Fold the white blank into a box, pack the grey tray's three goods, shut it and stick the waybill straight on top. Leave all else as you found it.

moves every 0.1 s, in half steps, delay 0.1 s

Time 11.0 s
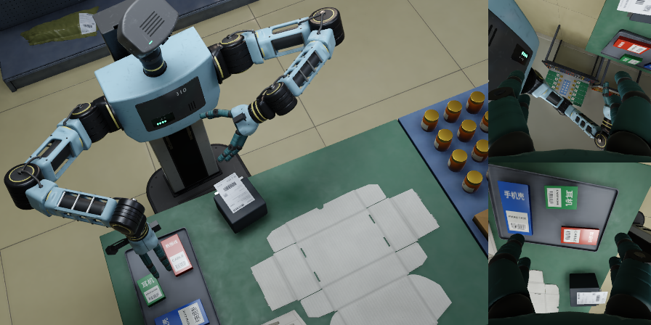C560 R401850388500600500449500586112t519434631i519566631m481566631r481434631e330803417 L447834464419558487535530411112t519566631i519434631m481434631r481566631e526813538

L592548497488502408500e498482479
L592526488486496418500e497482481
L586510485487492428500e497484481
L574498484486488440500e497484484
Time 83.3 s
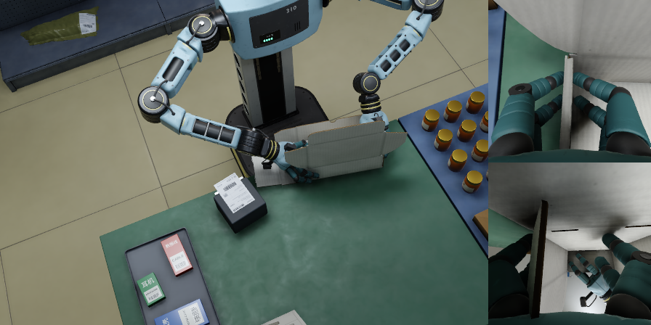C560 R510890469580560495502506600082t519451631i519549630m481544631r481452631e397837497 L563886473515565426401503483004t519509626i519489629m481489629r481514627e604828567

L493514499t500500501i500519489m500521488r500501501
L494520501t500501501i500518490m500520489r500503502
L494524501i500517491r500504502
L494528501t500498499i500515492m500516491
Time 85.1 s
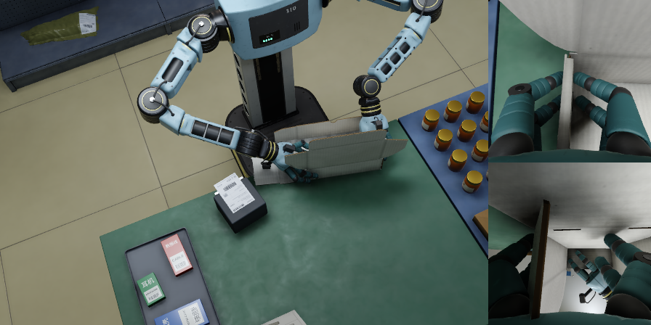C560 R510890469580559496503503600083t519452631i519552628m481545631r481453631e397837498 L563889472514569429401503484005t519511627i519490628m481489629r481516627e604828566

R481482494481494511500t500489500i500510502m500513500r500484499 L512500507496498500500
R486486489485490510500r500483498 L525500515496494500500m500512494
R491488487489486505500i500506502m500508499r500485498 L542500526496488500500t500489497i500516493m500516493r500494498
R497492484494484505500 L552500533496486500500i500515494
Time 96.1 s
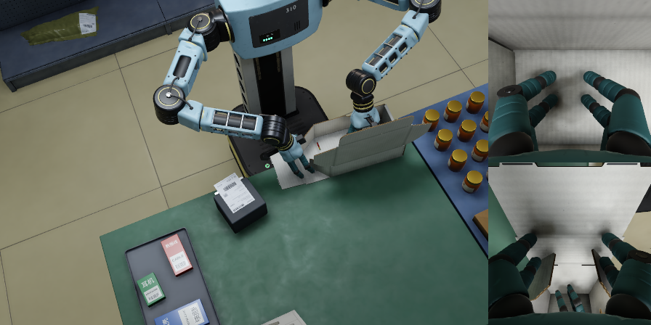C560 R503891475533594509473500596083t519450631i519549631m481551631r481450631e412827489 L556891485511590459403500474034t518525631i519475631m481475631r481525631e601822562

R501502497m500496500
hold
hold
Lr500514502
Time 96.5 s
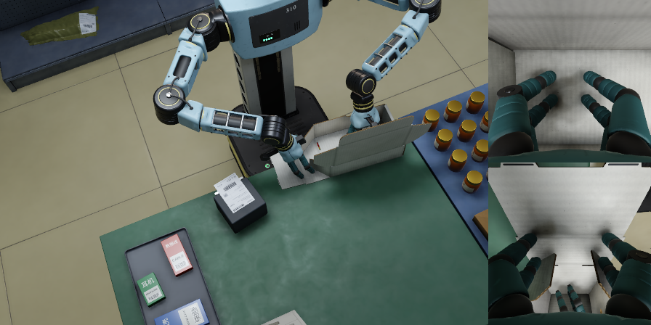C560 R503892475533594509473500596083t519450631i519549631m481549631r481450631e412827489 L556891485511590459403500474034t518525631i519475631m481475631r481525631e601822562

Lm500493502
Rm500498500
hold
R513500505499500503500t500488500i500513500m500512501r500488500
R538502510497500508500m500514501
R562502517497500513500m500515500e575486481 Le499508498
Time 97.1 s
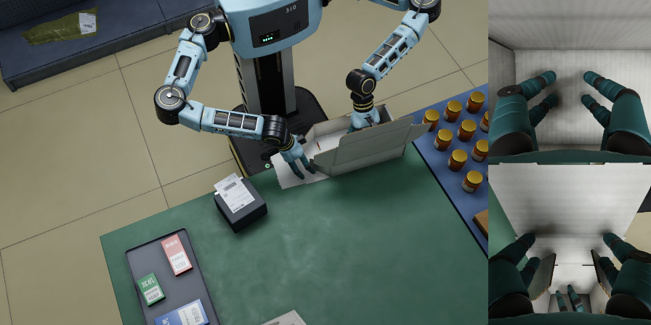C560 R503892475533594509473500596087t519448632i519551632m481551631r481448631e413827489 L556891485511590459403500474034t518525631i519475631m481475631r481525631e601822561

R576502518495500518500m500510498 Lm500492502
R581502520494500519500m500505499 Lr500515503
R582502522494500519500
R586502525495500516500m500500501
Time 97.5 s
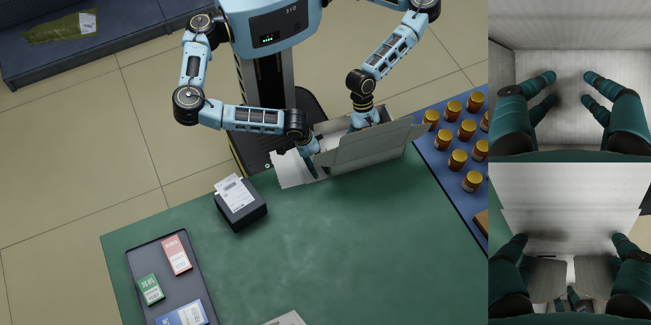C560 R515892478522597506473500596108t519438631i519562631m481567630r481439632e427825486 L556891485511590459403501474034t518525631i519475631m481472631r481524631e601822561

R591504527496500515500m500498501
R578504522497502513500m500497501r500495499 Lm500505501r500516503
R546504513497502508500m500499499r500495498 Lm500507500r500516502
R500500500499502498500r500495498 Lm500507500
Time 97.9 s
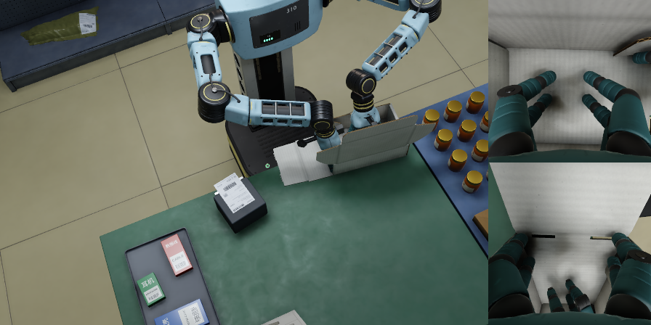C560 R528893482513599504473499596108t519438631i519562631m481563632r481441632e444824487 L556891486511590459403500475034t518525631i519475631m481467632r481527632e601822561

R455498486502500490500 Lm500507500
R421496476504500485500r500494498 Lm500508500r500512502
R404496472506500479500 Lm500509500r500511502
R399492471508500476500r500495498 Lm500510500
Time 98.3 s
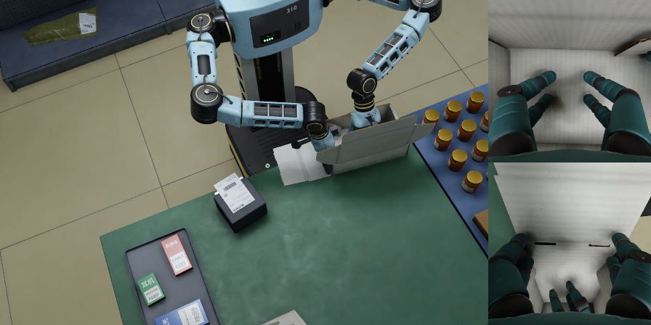C560 R521892480519598505473500596108t519438631i519562631m481562631r481439631e439824486 L557891486511590459403500475034t518525631i519475631m481468632r481528632e601822562

R397488472509500469500m500500499 Lm500512499r500510501
R415488477508500471500m500499500r500499500 Lm500513499r500510502
R446492486r500502501 Lm500514498
Rr500503502 Lm500515498r500509502
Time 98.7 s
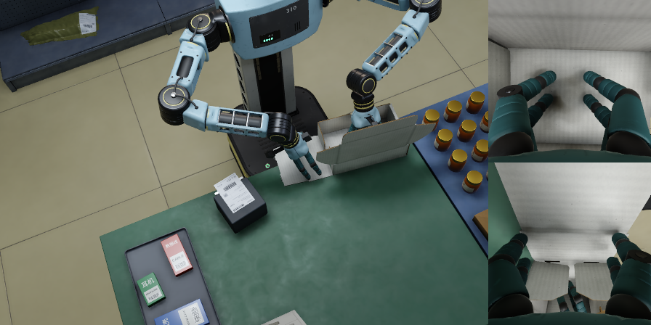C560 R506890476535593509473501596108t519438631i519562631m481562631r481435630e416827488 L556891486512590459403501475034t518525631i519475631m481468632r481528631e601822562

Rr500503501 Lm500516498r500509502
Lm500514498
Lm500513498r500509502
Lr500508502
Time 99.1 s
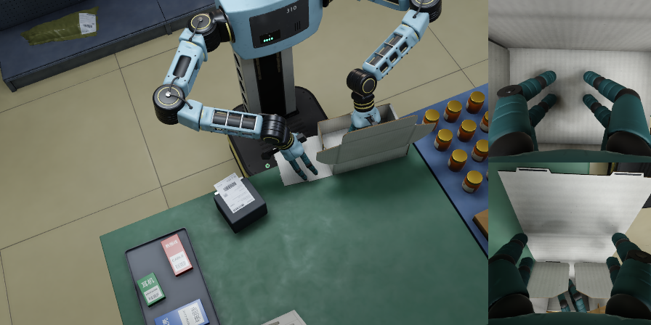C560 R505890475536593510473500596108t519438631i519562631m481562631r481438631e412827490 L556891486511590459403500475034t518525631i519475631m481474632r481527631e601822562

R487502502496496495500t500508500i500493500m500491500r500508500 Lm500511498r500508502
R454506516481480485500t500512500i500489500m500487500r500512500 Lm500506498
R419510531468466471500t500511500i500489500m500488500r500511500 Lm500503499
R394512543459454462500t500511500i500490500m500488500r500511500 Lm500500499
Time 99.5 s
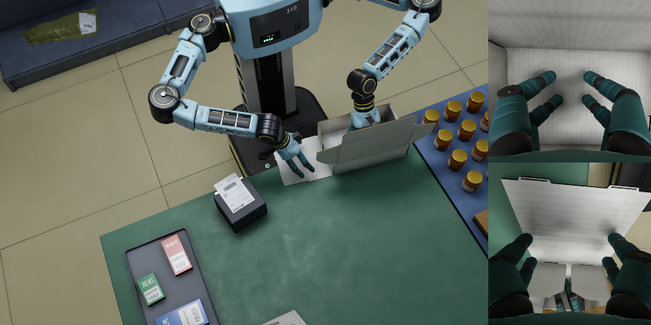C560 R501890477540591507468507594092t519447631i519555632m481553631r481446631e408828491 L556891485510590459403499475034t518525631i519475631m481483630r481525631e601822562

R385516547453450458500t500511500i500490500m500488500r500511500 Lm500498501
R382526546450448458500m500495500r500510500 Lm500495501
R380532546450446458500t500504500i500501500m500495500r500504500 Lm500493502r500509503
R386524545449446456500t500502500i500503500m500497500r500504500 Lm500492502
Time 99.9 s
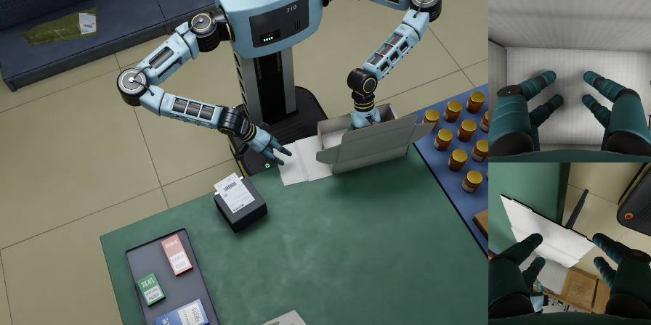C560 R482892484560580499449540576065t519459631i519540631m481543631r481457631e383830509 L556891486509590458403498474034t518525631i519475631m481483629r481526631e601822562

R398512541455454462500t500502500i500494500m500494500r500503500 Lm500492501
R434506524469470473500t500501500i500499500m500499500r500501500 Lm500492502
Rm500499500r500501500 Lm500491502r500511503
R492502502m500501500 Lm500491502r500512503
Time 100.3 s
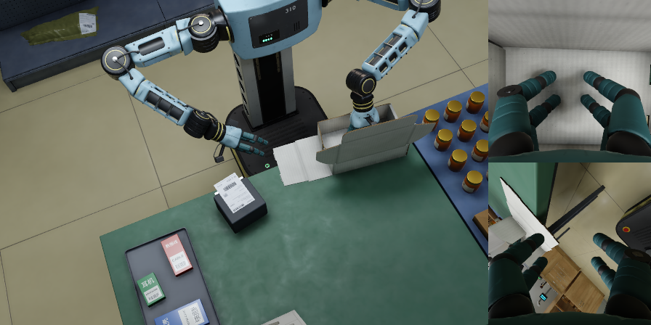C560 R467893490576565498445566551062t519460631i519538631m481539631r481460631e369828532 L555891486510590458403499474034t518525631i519475631m481479630r481524631e601822562

Lm500490502
Lm500489502
hold
L504512500m500489503r500513504
L503500501499500498500m500489503
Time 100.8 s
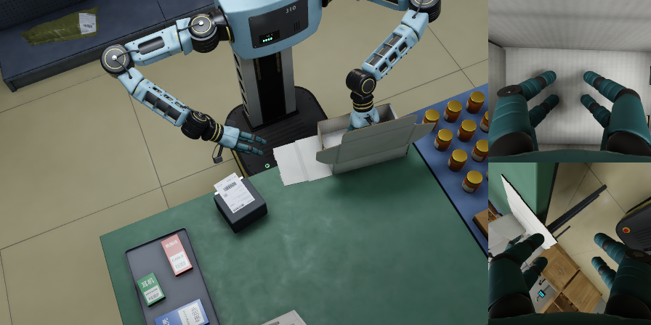C560 R466893490577564499445567549063t519460631i519539631m481540631r481460631e369828533 L555891486510590458403499475034t518525631i519475631m481477630r481524631e601822562

L505494502499502498500r500513503
L512492505499504498500m500492501
L515496508
L516504510499504498500m500504499r500503499
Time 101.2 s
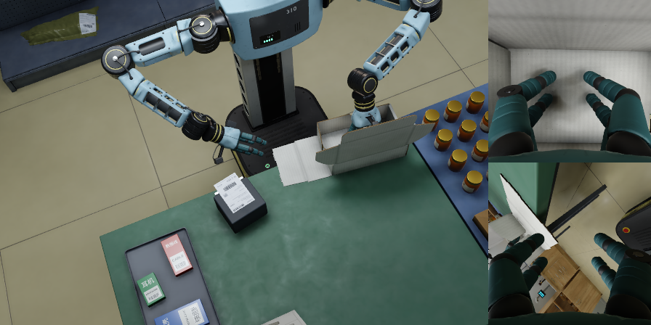C560 R467894490576565499444567550063t519460631i519539631m481540631r481460631e369828533 L557891486510591459403499476034t518525631i519475631m481467632r481534634e601822563

L512516507m500507499r500493498
L509528505m500508499r500490498
L504530505r500487497
Lm500505499r500485497
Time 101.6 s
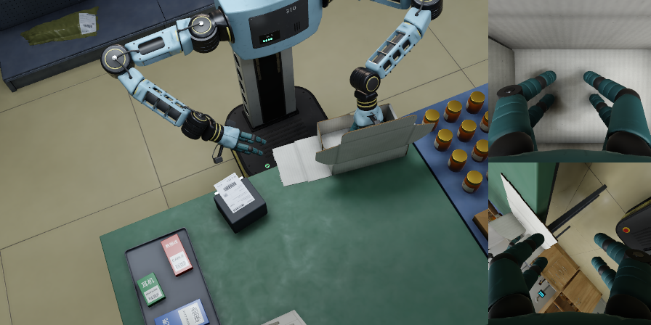C560 R466893490577564499445567550063t519460631i519539631m481540631r481460631e369828534 L558891486509590457403499477034t518525631i519475631m481470631r481537632e603822565

Lm500506499r500482497
Lm500507500r500481498
Lm500509500r500480497
Lm500510500r500479497
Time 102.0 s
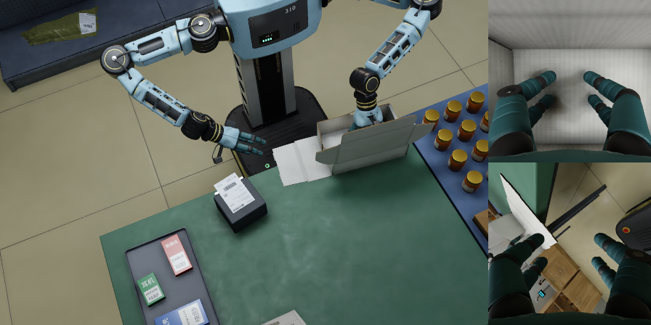C560 R466893490577564499445567550063t519460631i519539631m481540631r481460631e369828533 L558891486509590458403500478034t518525631i519475631m481469631r481534631e603822564

R506504504498502501500 Lm500511500r500479497
R517514516500506500500 Lr500484498
R525532528501508502500 Lm500510501r500491499
R524554526504508500500 Lr500497500
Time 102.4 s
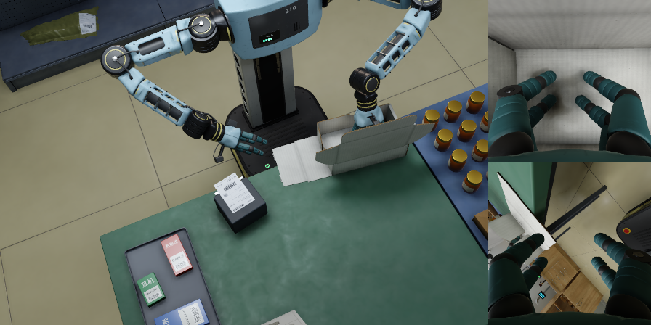C560 R468895492576565497445567550063t519460631i519539631m481540631r481460631e369828533 L559892486511590458402502478034t518525631i519475631m481473630r481515628e602822564

R524568517504506500500 L500526504500498504500r500502501
R537562511 Lm500509502r500505502
R553544512 Lr500507502
R563518511495496503500 Lr500509503
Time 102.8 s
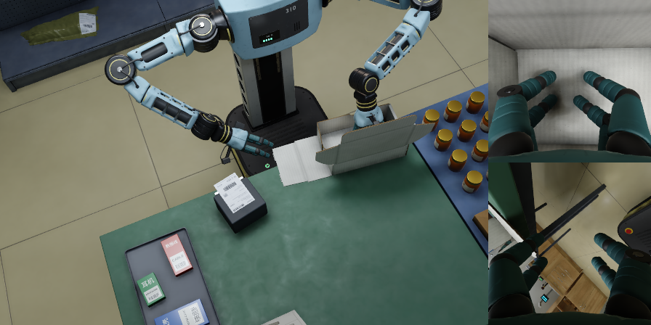C560 R473905495576565496447566554063t519460631i519539631m481540631r481460631e371830527 L559892487512590459403503478034t518525631i519475631m481475631r481513629e602822564

R563494509485488505500 Lr500511503
R547464499468474511500 Lr500512503
R530444490452460517500 Lr500514503
R518436482443452521500 Lr500515503
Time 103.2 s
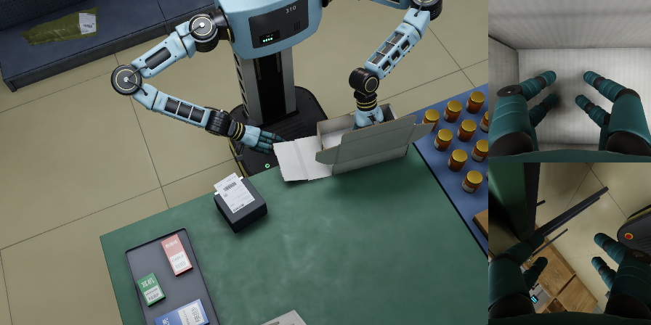C560 R482903496574567496440569541063t519460631i519539631m481540631r481460631e376833519 L559891487513590459403503478034t518525631i519475631m481475631r481516629e602822564

R518438478441448525500e510486480 Lr500516503
R524440472443448528500e524480462 Lm500507500r500517502
R534442470445450534500t499500499e540482445 L496528502r500518502
R543444465449454536500e552478430 Lm500506500r500518502
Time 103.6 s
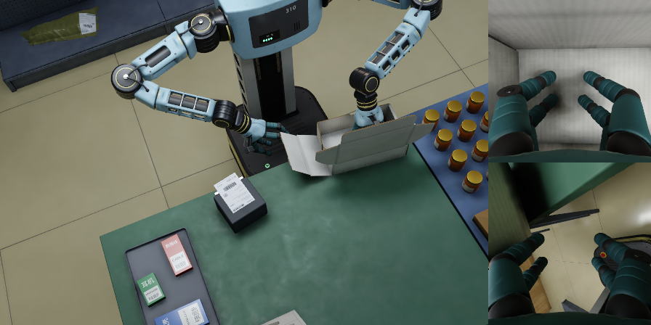C560 R485893492566575493425566497063t519460631i519539631m481540631r481460631e377831516 L559891487512590459403503478034t518525631i519475631m481475632r481521630e602822564

R550446466456460537500e567478423 Lr500517503
R563448469469476533500e582474417 Lr500516503
R573450476484492526500e595472420 Lr500516503
R580452481496500515500e594468432 Lm500505500
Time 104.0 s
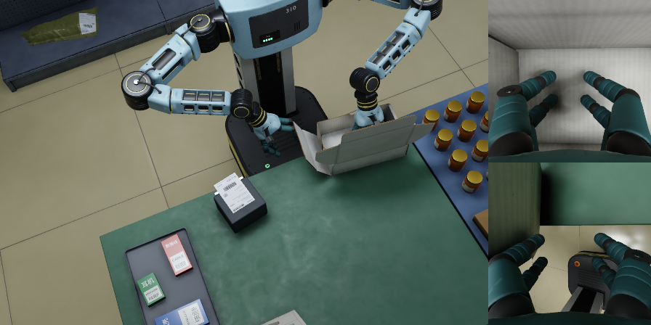C560 R493884487552584486417545467063t518460631i519539631m481540631r481460631e388827504 L559891487512590459403503478034t518525631i519475631m481476631r481524630e602822564

R583456488503502510500t501499500e590470443 Lr500517503
R583458497504502505500
R583466506506502504500
R583486510509502505500t500499501 Lm500504500r500518503
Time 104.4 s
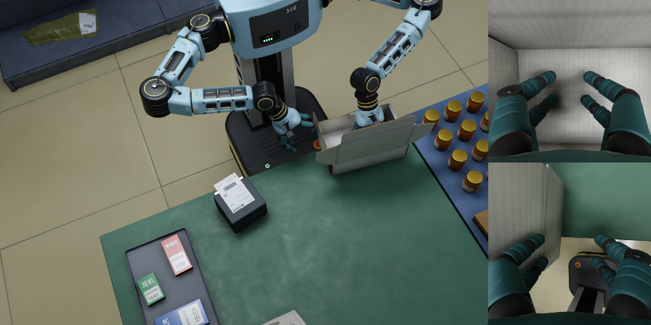C560 R507877485546588487414540468063t519460631i519539631m481540631r481461631e404822493 L559891487511590459402502478034t518525631i519475631m481476631r481524630e602822564

R578514513507502510500 Lr500518504
R566546512498506519500r500490501 Lr500519504
R552568510491508527500t500499500r500481502
R530558507r500482501 Lr500521504
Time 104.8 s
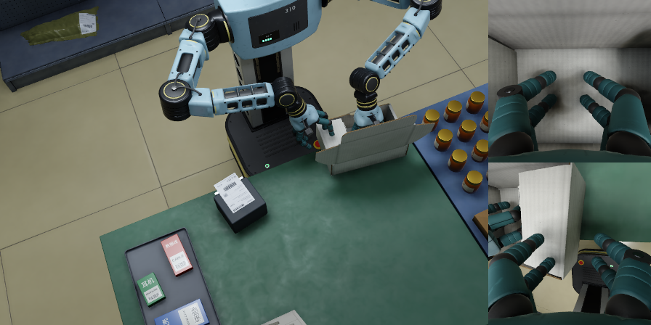C560 R518879488539591488411534470063t519460631i519539631m481540631r481466631e419821488 L559891487511590458402502478034t518525631i519475631m481474631r481523630e602822564

R510532502493504512500r500489500
Rr500495500 Lr500520503
R496506497r500499500 Lr500520503
Rr500503501
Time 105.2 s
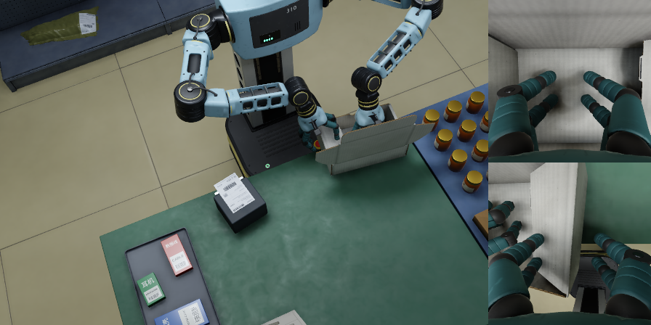C560 R521884489532593484408527471063t519460631i519539631m481540631r481452631e428821486 L559891487510590458402500478034t518525631i519475631m481476631r481524631e603822565

Rt500502500i500498500m500498500r500498500 Lr500521503
R503506487490502503500t500505500i500495500m500495500r500501501 Lm500503500
R506510472478504509500
R509514460466506512500t500500499i500495500m500495500
R510514453459508516500t500498500i500495500m500495500r500501500 Lr500522503
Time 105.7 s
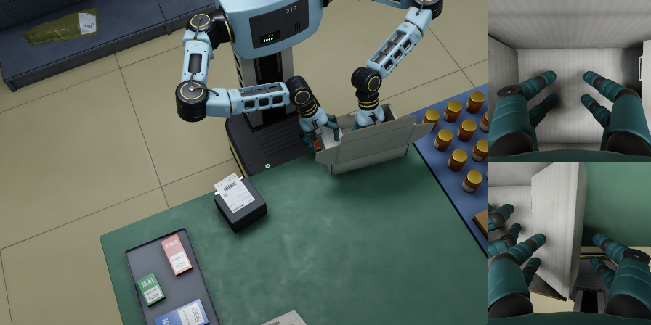C560 R522885487531593479408524470057t519463631i519536631m481537631r481450631e430821486 L559891487510590458402500478034t518525631i519475631m481476631r481524631e603822565

R509512455455510513500t500498500i500495500m500495500
R509508455453510508500i500495500m500495500 Lm500502501
R508506458453510503500i500495500m500495500r500502501e549490505
R507506461452510501500i500495500m500495500e550490507 Lr500522503
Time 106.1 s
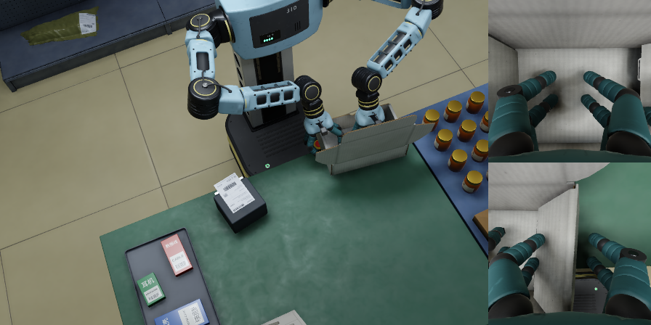C560 R523886479522587456405510471054t519461631i519531631m481532631r481447630e439819487 L559891487509590458402500478034t518525631i519475631m481476631r481525631e603822565

R507506461452510501500i500494500m500495500e553498508
R507506461452510501500i500494500m500495500r500502501 Lm500501500
R507504468462508501500i500494500m500495500 Lr500523502
Ri500494500m500495500
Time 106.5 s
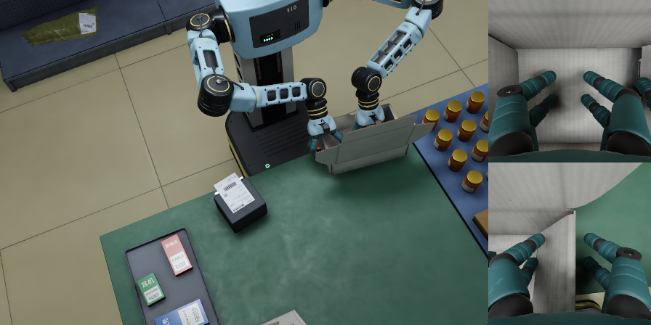C560 R525887472519571432403502475048t519461631i519525631m481526631r481446631e447818488 L559891487510590458402500478034t518525631i519475631m481476631r481524631e603822565

R500502491489502501500i500494500m500495500r500502501 Lm500500501
Ri500494500m500495500
Ri500494500m500495500r500501501 Lm500500501
Ri500494500m500495500r500501500 Lr500524503
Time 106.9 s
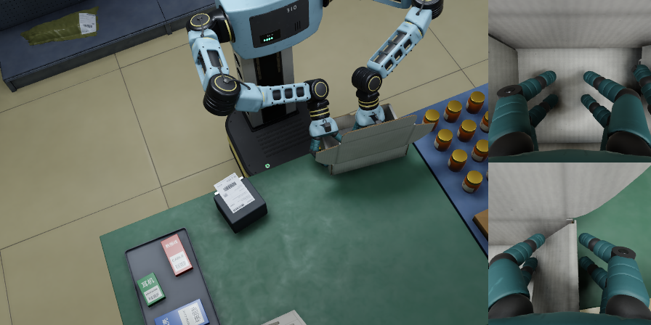C560 R525887470517564425403499477041t519461631i519519631m481521631r481445631e451819488 L559891487509590458402500478034t518525631i519475631m481476631r481524631e603822565

Ri500494500m500495500 Lr500524502
Ri500494500m500495500r500501500 Lm500499501
Ri500499499m500495500 Lr500525502
Ri500500499m500495500
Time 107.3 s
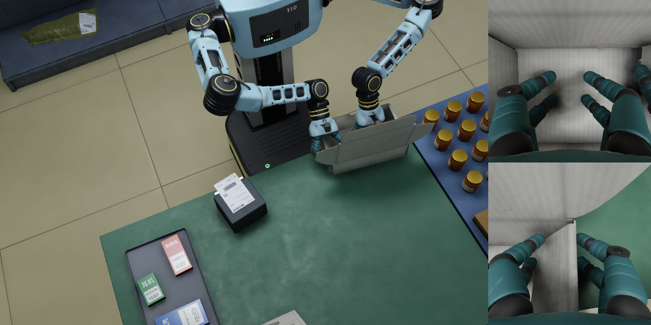C560 R525887470517564425403499477037t519461631i519514632m481516631r481444631e451819488 L559891487509590458402500478034t518525631i519475631m481476631r481524631e603822565

Rm500497500
Rt500509499i500485494m500488495r500515502 Lm500498501
Rt500517497i500474488m500477488r500530501 Lr500526502
Rt500523495i500467481m500469481r500541498
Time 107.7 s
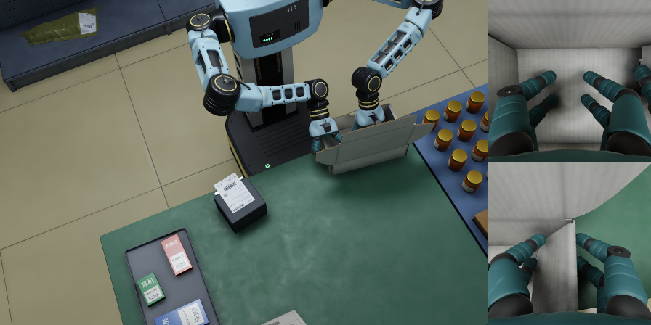C560 R525887470517564425403499477031t519465631i519512631m481512631r481447631e451819488 L559891487509590458402500478034t518525631i519475631m481475631r481524631e603822565

Rm500472483
Rt500509498i500474484m500477485r500523497
Rt500506499r500515498 Lr500529502
hold
Lr500530501
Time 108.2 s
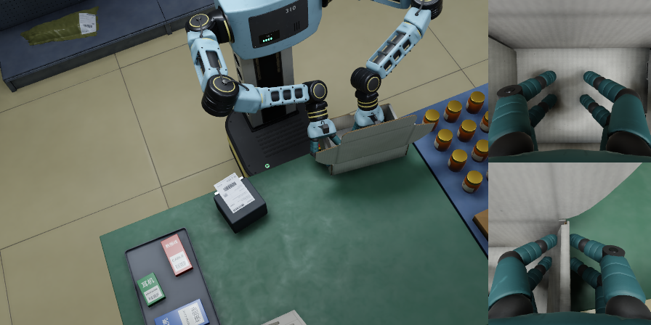C560 R524887469516564425403499478011t519478629i519505629m481505628r481467632e450819488 L559891487510590459402500478034t518525631i519475631m481474631r481523631e603822565

hold
Lm500500501r500531501
hold
Lr500531501
hold
Lr500532501
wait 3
Rt500509497i500473481m500475483r500520496
Rt500511497i500471479m500473481r500523495
Rt500511496i500470478m500473480r500524494
Rm500472480
Lm500500501
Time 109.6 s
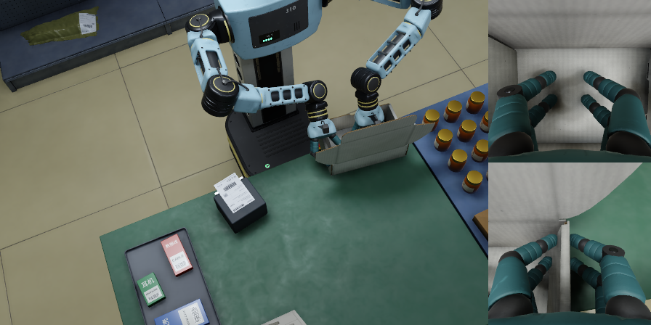C560 R524887469517564425403499478010t519479628i519505629m481505628r481468632e450819488 L559891487510590459403501478034t518525631i519475631m481474631r481525631e603822565

hold
Lm500500501
Lm500500501
Lm500500502
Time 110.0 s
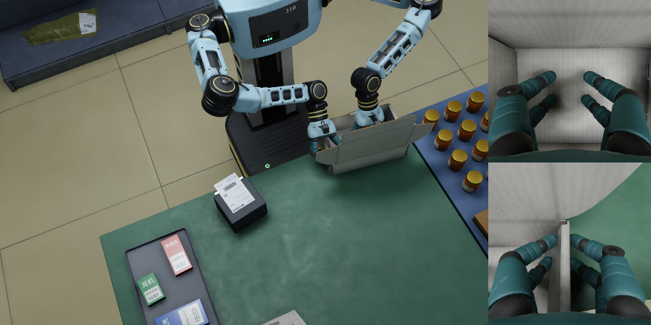C560 R524887469516564425403499478010t519479628i519505629m481505628r481468632e450819488 L559891487510590459403501478034t518525631i519475631m481474631r481525631e603822565

hold
hold
Rr500522495 Lr500528501
hold
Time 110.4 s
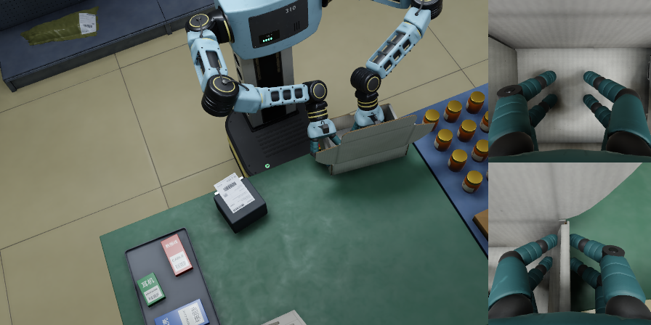C560 R524887469516564425403499478010t519479628i519505629m481505628r481469632e450819488 L559891487510590459403501478034t518525631i519475631m481474631r481528631e603822565

Lr500526501
Lr500525501
hold
Lr500524502
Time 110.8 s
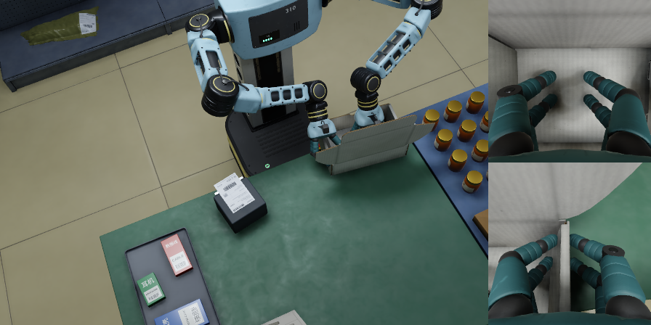C560 R524887469516564425403499478010t519479628i519505629m481505628r481469632e450819488 L559891487510590459403501478034t518525631i519475631m481474632r481528631e603822565

hold
Lm500501501r500523502
Lr500523502
Lm500501500r500522501
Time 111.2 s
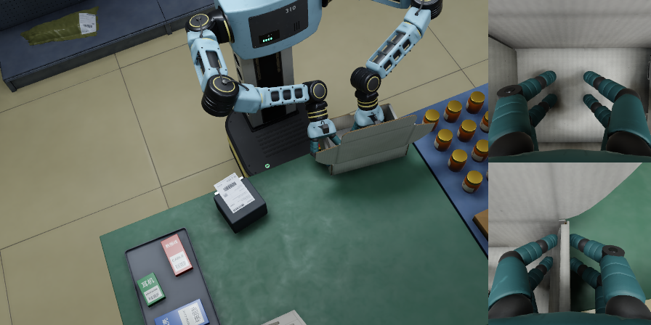C560 R524887469516564425403499478010t519479628i519505629m481505628r481469632e450819488 L559891487510590459403500478034t518525631i519475631m481474632r481528632e603822565

hold
Rm500473480 Lr500521502
Lm500502500
Lr500521502
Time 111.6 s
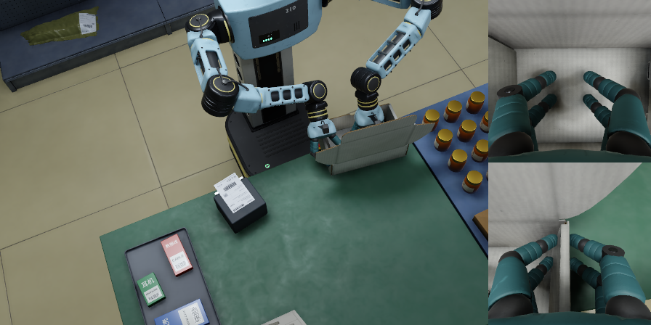C560 R524887469516564425403499478009t519479628i519505629m481505628r481470632e450819488 L559891487510590458402500478034t518525631i519475631m481474631r481527631e603822565

hold
Lm500503500r500520502
hold
Lr500519502
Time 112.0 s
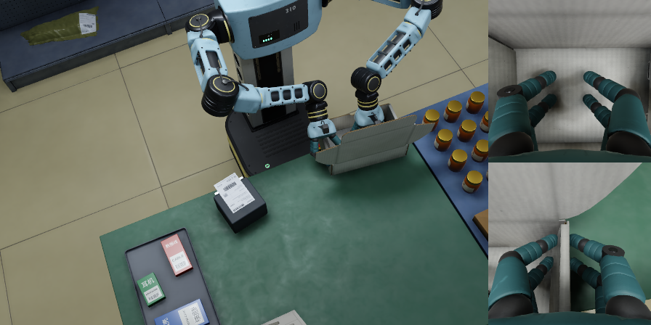C560 R524887469516564425403499478009t519479628i519505629m481505628r481470632e450819488 L559891487509590458402500478034t518525631i519475631m481473631r481527631e603822565

hold
Lm500504500
Lr500518502
hold
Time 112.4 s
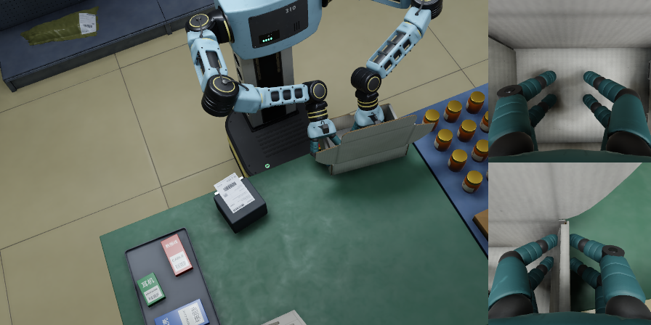C560 R524887469516564425403499478009t519479628i519505629m481505628r481470632e450819488 L559891487509590458402500478034t518525631i519475631m481473631r481527631e603822565

Lr500517502
hold
Lm500505500
Lr500516503
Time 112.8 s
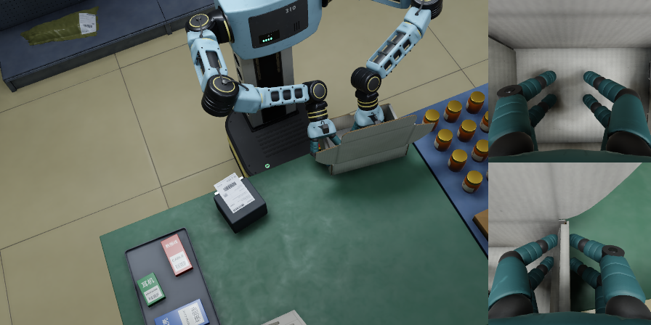C560 R524887469516564425403499478009t519479628i519505629m481505628r481471632e450819488 L559891487509590458402500478034t518525631i519475631m481473631r481527631e603822565

hold
Rt500509497
Lm500506500r500515503
hold
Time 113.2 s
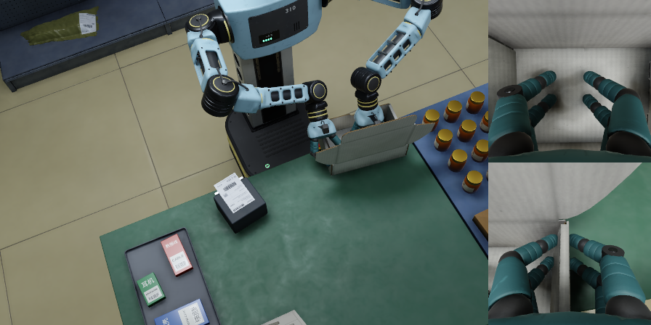C560 R524887469516564425403499478009t519479628i519505629m481505628r481471632e450819488 L559891487509590458402500478034t518525631i519475631m481473631r481527631e603822565

Rm500473481 Lm500507499r500515502
Rr500519495
hold
Lm500508499r500514502
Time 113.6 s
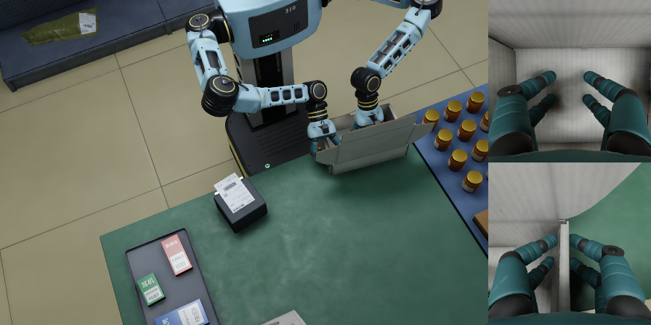C560 R524887469516564425403499478009t519479628i519504629m481505628r481471632e450819488 L559891487509590458402500478034t518525631i519475631m481473631r481527632e603822565

R509498505502498495500
R504498503505498487500
R499496503506498481500 Lm500508499
R495496503505498478500t500510497i500473479m500474481 Lr500512502
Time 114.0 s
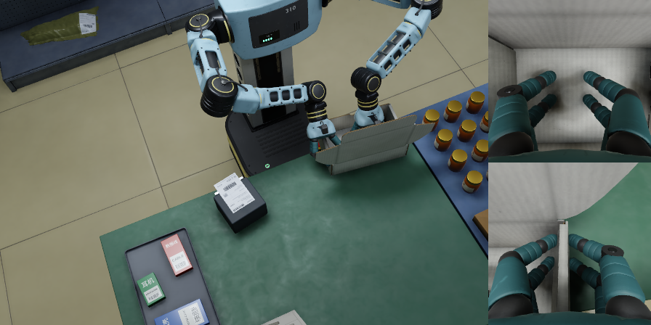C560 R523887469517564425403500478008t519479628i519504628m481504628r481472632e449819488 L559891487509590458402500478034t518525631i519475631m481473631r481527631e603822565

R497494504505498482500t500511497i500475481m500475482r500516496 Lr500512503
R500494504t500512497i500477483m500477483r500513497 Lm500508500r500511503
R503494505502500495500r500510497
R504494505t500513496i500480485 Lr500510503
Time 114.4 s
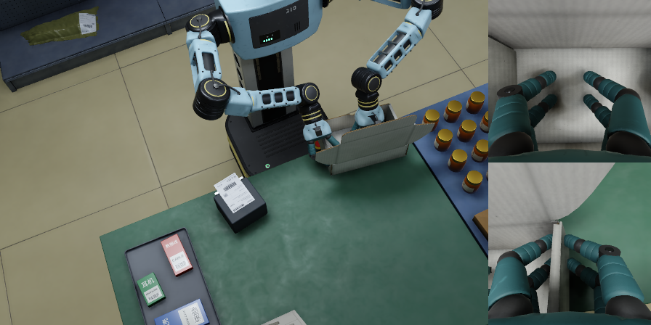C560 R522887469525564427403511477005t519478628i519499627m481502627r481477631e443820487 L559891487509591459402500478034t518525631i519475631m481474631r481528631e603822565

Lr500509503
Lm500508499
Lr500508502
hold
Lr500507502
hold
R504494505500500500500t500510497i500483488m500481486r500504498 Lr500506502
R504496505498500505500t500507498i500487491m500484489r500500499
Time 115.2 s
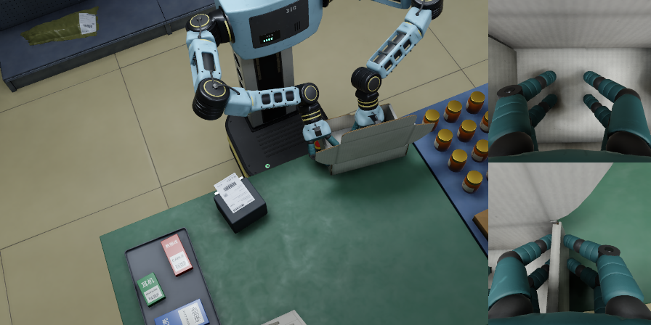C560 R522887469525564427403512477005t519478628i519499627m481502627r481478631e443820487 L559891487509591459402500478034t518525631i519475631m481474631r481528631e603822565

R507498505497500513500i500489493m500486491r500497500 Lr500505502
R507502505496500515500t500505499i500491495m500488493r500495501 Lm500509499
R507506505497500513500t500504499i500492495m500490494r500495501 Lr500504503
R506514504t500503500m500491495r500500501
